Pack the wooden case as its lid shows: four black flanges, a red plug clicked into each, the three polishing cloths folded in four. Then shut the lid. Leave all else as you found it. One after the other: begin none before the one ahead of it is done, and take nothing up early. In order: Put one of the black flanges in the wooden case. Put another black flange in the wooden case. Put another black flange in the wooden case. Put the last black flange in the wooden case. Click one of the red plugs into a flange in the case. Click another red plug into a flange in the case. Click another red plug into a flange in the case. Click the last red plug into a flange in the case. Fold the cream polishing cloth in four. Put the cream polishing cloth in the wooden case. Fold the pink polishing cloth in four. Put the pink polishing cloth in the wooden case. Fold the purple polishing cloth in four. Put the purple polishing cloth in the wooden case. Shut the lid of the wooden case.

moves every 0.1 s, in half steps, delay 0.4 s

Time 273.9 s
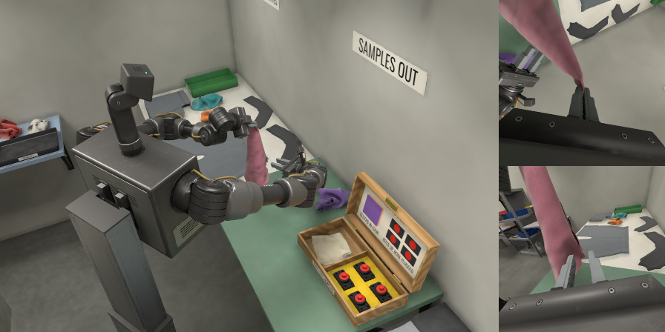C538 R500792628428517567568499573025e519745526 L484744628551556565485431571002e398737628

hold
hold
hold
hold
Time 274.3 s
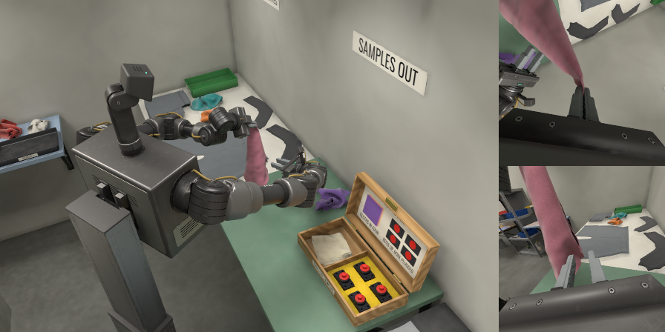C538 R500792628428517567568499573025e519745526 L484744628551556565485431571002e398737628

hold
hold
hold
L500500500502502502500
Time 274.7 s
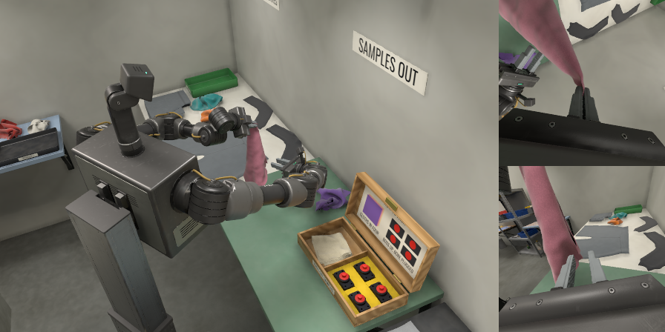C538 R500792628428517567568499573025e519745526 L484744628551556565485431571002e398737628

hold
L500500498503504505500
L500500498507508509500
L500500500510510512500
L498500500510512514500
L498498500512514514500
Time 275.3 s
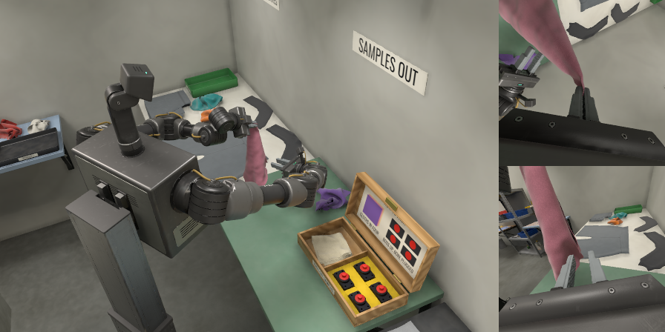C538 R500792628428517567568499573025e519745526 L484744628551556565487430570002e398737628

L500498500512514516500
L500498500512512516500
L500500500512512514500
L500500500510512512500
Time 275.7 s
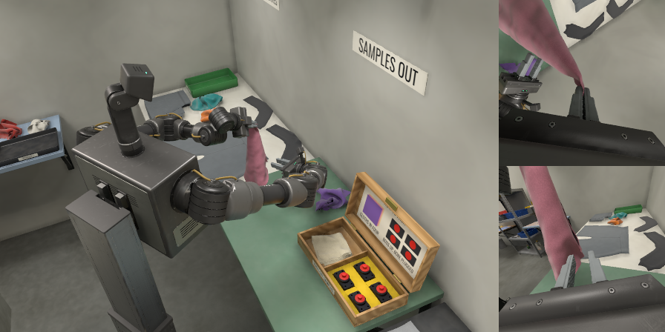C538 R500792628428517567568499573025e519745526 L484744628552556565500424566002e398739628

L498500500509510510500
L498500500505506507500
L500500500503504505500
L500500500502502502500
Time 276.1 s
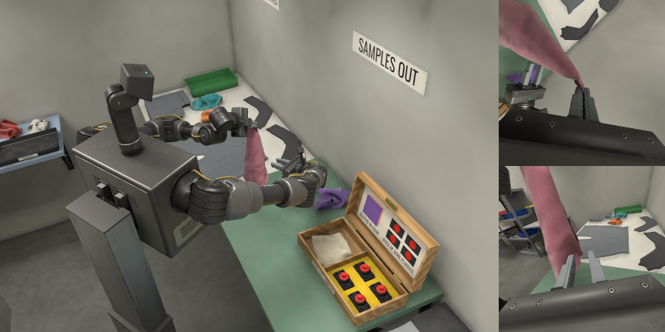C538 R500792628428517567568499573025e519745526 L484744628551556565513420559002e397740627

hold
hold
hold
hold
